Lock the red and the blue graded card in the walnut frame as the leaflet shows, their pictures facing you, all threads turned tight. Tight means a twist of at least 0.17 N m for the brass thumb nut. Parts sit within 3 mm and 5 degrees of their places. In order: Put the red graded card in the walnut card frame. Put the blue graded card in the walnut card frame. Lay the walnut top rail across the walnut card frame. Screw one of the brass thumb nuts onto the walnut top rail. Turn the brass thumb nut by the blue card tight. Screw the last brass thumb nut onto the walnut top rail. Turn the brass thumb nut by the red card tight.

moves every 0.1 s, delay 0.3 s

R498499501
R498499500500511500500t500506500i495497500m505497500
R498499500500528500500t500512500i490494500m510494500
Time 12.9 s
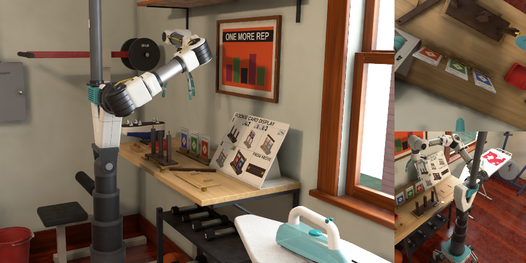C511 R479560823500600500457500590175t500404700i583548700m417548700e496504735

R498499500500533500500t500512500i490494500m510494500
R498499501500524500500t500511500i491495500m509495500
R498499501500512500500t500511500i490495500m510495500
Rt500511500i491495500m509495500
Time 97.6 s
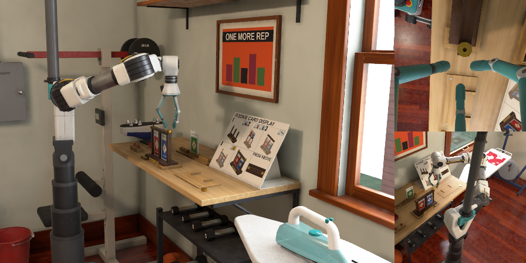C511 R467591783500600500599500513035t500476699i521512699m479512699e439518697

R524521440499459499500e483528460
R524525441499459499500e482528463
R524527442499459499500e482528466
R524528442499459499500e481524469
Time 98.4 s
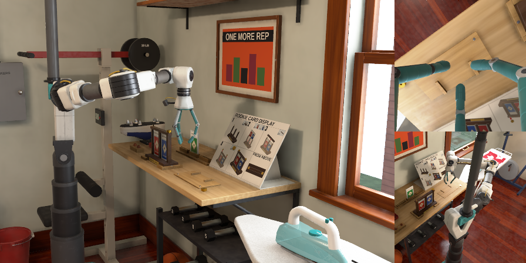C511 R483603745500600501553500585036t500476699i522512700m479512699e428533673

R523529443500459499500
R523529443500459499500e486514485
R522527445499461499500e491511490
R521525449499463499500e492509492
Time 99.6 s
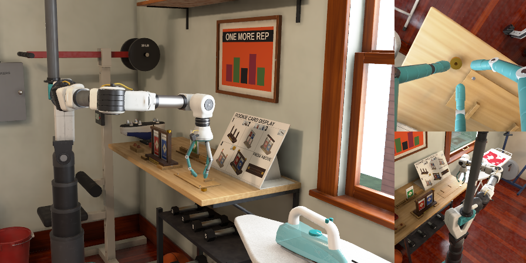C511 R502627699500600501447499585036t500476699i522512700m479512699e418545661

hold
R500505503
R501512504
R503522506
R503528506
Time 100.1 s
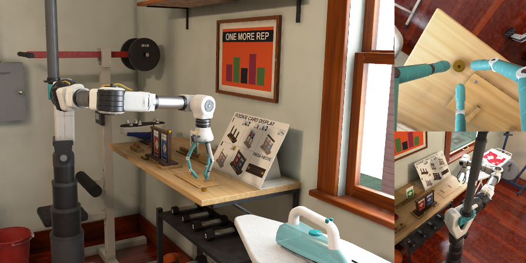C511 R503628697500600500444500583036t500476699i522512700m479512699e418546660

R502527505
R500524503
R499517502
R499513501
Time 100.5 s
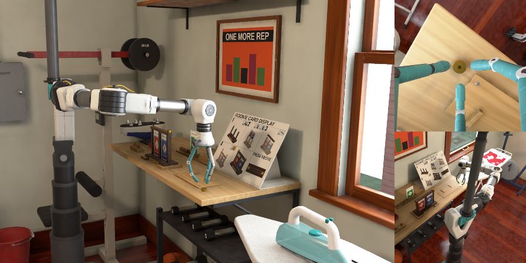C511 R504634699500600500444500583036t500476699i522512700m479512699e420547662

R499507501
hold
hold
hold
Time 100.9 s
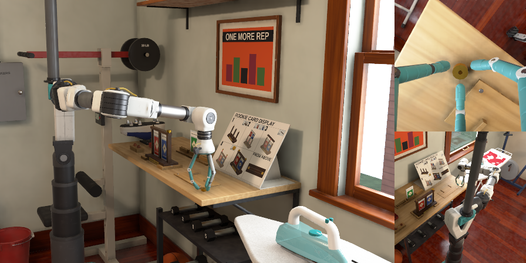C511 R504641699500600500444500583036t500476699i522512700m479512699e421549663

Rt500502500i497498499m502499500
Rt500504500i495497499m503498500
Rt500504500i495498500m503498500
Rt500504500i496498500m503498500
Rt500504500i497498500m503498500
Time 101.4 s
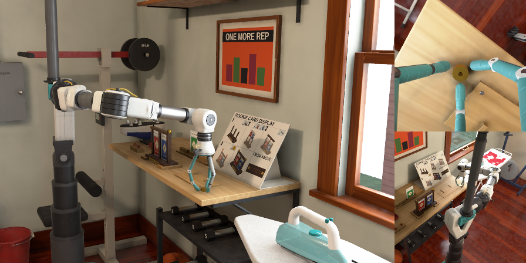C511 R504642699500600500444500583033t500477699i520511699m480512699e421550663

Rm503498500
Rt500504499i494497499m505497499
Rt500510496i487492495m512493495
R498497501i486492495m512493495
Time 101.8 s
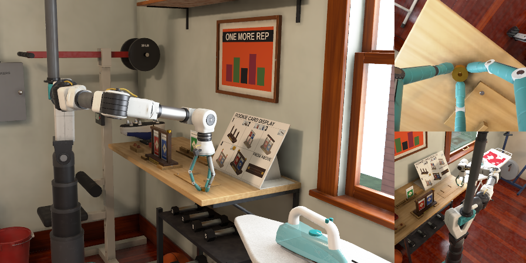C511 R504642699500600500444500583023t500482699i515509699m484509699e421550663

R497489502500498500500t500510497m513492495
R496479505500496500500t500510497i485492494m515491494
R492467515500490500500
R486459526500485500500m514492495e499487500
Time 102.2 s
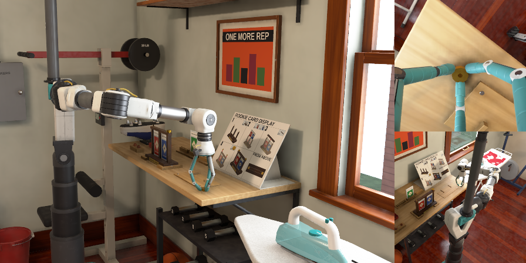C511 R504642699500600500444500583019t500485698i513507699m485509699e421550663

R479456539500479500500i486493495
R474458549499475500500
R471460555499472500500
R470462557500471501500
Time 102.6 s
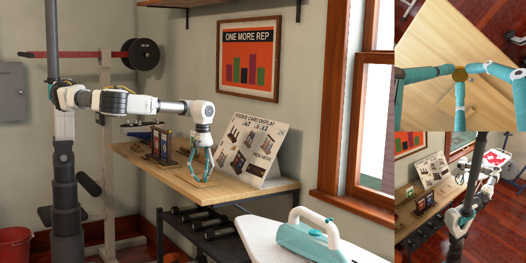C511 R502632704500600501435500576018t500485698i513507699m485508699e420547662

R470463558500471501500
R469463558500472501500e511485513
R469463558500472500500e513483516
R469463558500472500500e514482518
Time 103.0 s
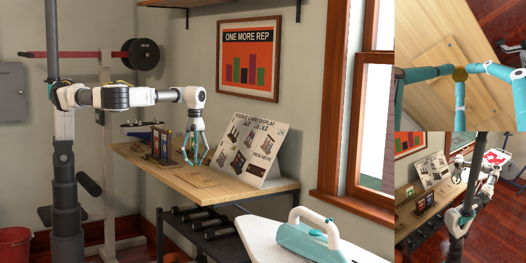C511 R494619721501600500415501553018t500485698i513508699m485508699e421543663

R469463558500471501500e515483520
R470463558500471501500e517482524
R470463558500471501500e517481526
R470464558500472500500t500509498i487493495e517479529
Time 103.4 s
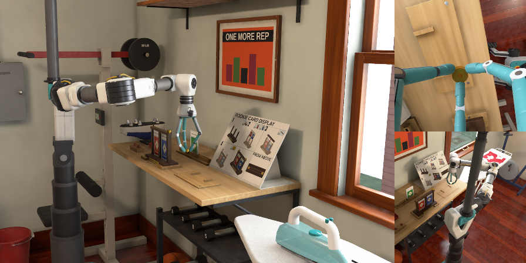C511 R484608740501600500403501524018t500485698i513508699m485508699e425538668

R468468559500471500500e517480531
R467472561500471500500e518481535
R466480563500471501500t500508497m513493495e519484539
R466486565500471501500i488494496e519487541
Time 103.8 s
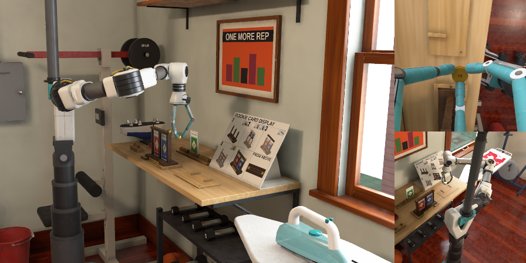C511 R476597759501600500400501492018t500485698i513508699m485508699e431531677

R466490566501471501500t500507498i489494496m512493496e519489545
R466493566501471500500e518491548
R466494566501472500500t500508497i488493495m513493495e517492551
R465495566500472500500e515493554
